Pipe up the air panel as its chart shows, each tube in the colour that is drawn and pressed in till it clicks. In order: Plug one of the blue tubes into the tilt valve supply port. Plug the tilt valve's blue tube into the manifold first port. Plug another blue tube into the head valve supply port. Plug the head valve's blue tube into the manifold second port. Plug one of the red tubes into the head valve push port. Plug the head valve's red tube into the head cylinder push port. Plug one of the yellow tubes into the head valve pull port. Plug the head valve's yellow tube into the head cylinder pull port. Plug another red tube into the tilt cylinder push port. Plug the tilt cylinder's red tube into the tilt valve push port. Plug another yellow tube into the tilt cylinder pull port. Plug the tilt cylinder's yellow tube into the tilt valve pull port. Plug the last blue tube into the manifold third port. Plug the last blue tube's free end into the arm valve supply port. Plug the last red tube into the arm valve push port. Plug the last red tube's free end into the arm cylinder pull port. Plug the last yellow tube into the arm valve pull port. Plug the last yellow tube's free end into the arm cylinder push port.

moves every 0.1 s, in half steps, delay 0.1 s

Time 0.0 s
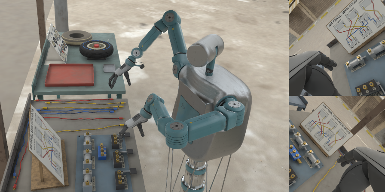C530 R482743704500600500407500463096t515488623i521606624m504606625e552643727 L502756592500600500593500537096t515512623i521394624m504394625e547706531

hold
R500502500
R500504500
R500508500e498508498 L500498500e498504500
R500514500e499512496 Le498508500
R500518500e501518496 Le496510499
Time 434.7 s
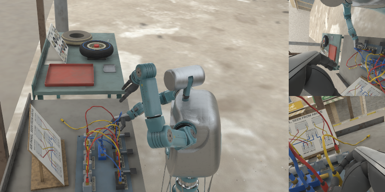C530 R476811678475552418405501530002t518535606i518558607m506545563e560794764 L490693587442581502488494401096t515512623i521394624m504394625e531711533

R498500502
hold
hold
hold
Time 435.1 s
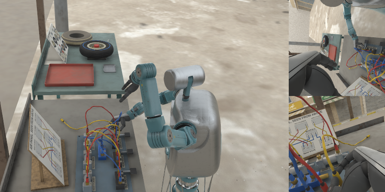C530 R476811678475552418405501530002t518535606i518558607m506545563e560794764 L490693587442581502488494401096t515512623i521394624m504394625e531711533

hold
hold
hold
hold
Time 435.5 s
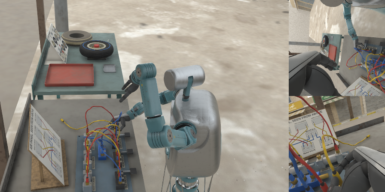C530 R476811678475552418405501530002t518535606i518558607m506545563e560794764 L490693587442581502488494401096t515512623i521394624m504394625e531711533

hold
hold
hold
hold
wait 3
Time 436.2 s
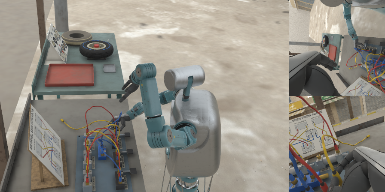C530 R476811678475552418405501530002t518534606i518558607m506545563e560794764 L490693587442581502488494401096t515512623i521394624m504394625e531711533

hold
hold
Rt499507497
hold
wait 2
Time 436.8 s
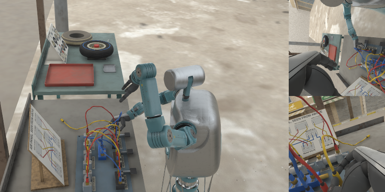C530 R476811678475552418405501530002t518534606i518558607m506545563e560794764 L490693587442581502488494401096t515512623i521394624m504394625e531711533

hold
hold
hold
R500502500496500509500
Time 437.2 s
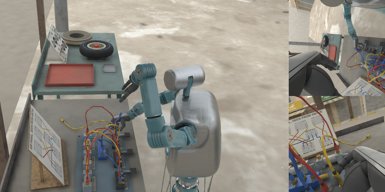C530 R476811678475552418405501530002t517534606i518558607m506545563e560794764 L490693587442581502488494401096t515512623i521394624m504394625e531711533

R500504500491500517500
R500506500488500520500
R500504500490498520500
R500504500493500513500
